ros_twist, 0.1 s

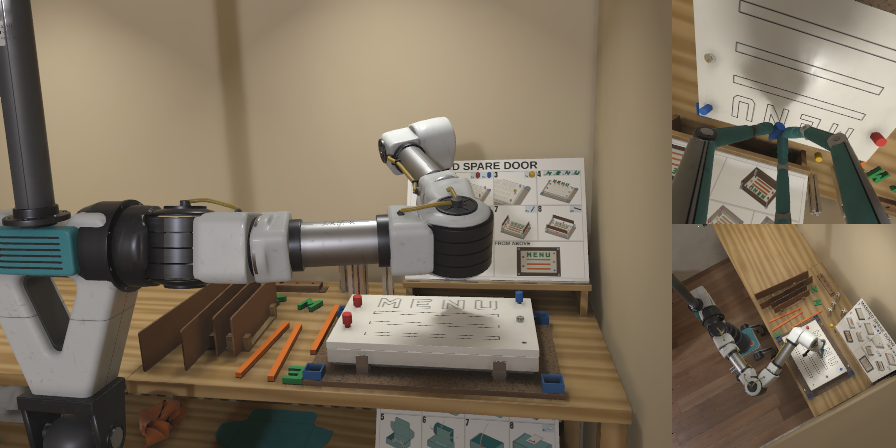R 530 -539 169, 26 -3 -97, 23 97 4, 8, tips 0 -23 199, 4 1 200, -4 0 200. Base. Camera -780 -635 609, 94 23 -25, 22 -97 -6

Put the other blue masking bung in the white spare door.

twist: {linear: {x: -0.183, y: -0.135, z: -0.078}, angular: {x: 0.00, y: -0.12, z: 0.97}}
gripper: {position: 0.015}
thumb: {thumb_x: 0.000, thumb_y: 0.000, thumb_z: 0.000}
index: {index_x: 0.000, index_y: 0.000, index_z: 0.000}
middle: {middle_x: 0.000, middle_y: 0.000, middle_z: 0.000}
cmd_vel: {linear: {x: 0.000, y: 0.000}, angular: {z: 0.00}}
